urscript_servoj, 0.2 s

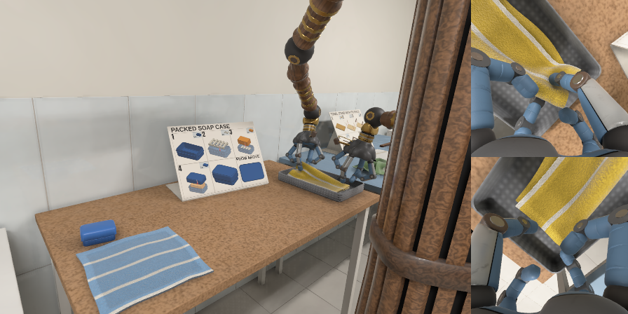R joints 15 17 -59 82 26 -82 83, 544 99 877, -2 25 -97, 76 -63 -17, 61, tips 0 -39 177, 34 0 132, 0 42 179, -34 0 132. L joints 22 65 -121 43 99 -76 -14, 649 287 880, -43 11 -90, -70 58 41, 3, tips 0 12 179, 34 0 132, -1 -11 178, -34 0 132. Torso joints 630. Base. Camera -703 413 1292, 95 14 -27, 16 -99 4
servoj([0.2658, 0.2941, -1.0293, 1.4335, 0.4456, -1.4269, 1.4442]) # right
rq_move(175) # right
set_thumb([0.000, -0.039, 0.177]) # right
set_index([0.034, 0.000, 0.132]) # right
set_middle([0.000, 0.042, 0.179]) # right
set_ring([-0.034, 0.000, 0.132]) # right
servoj([0.3904, 1.1271, -2.1177, 0.7450, 1.7299, -1.3308, -0.2389]) # left
rq_move(251) # left
set_thumb([0.000, 0.012, 0.179]) # left
set_index([0.034, 0.000, 0.132]) # left
set_middle([-0.001, -0.011, 0.178]) # left
set_ring([-0.034, 0.000, 0.132]) # left
set_torso([0.630])
set_base([0.000, 0.000, 0.0000])

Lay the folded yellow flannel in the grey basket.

rq_move(174) # right
set_thumb([0.000, -0.040, 0.177]) # right
set_middle([0.000, 0.041, 0.179]) # right
set_ring([-0.035, 0.000, 0.132]) # right
rq_move(227) # left
set_thumb([0.000, 0.024, 0.181]) # left
set_middle([0.000, -0.018, 0.179]) # left
set_base([0.000, 0.000, -0.0002])
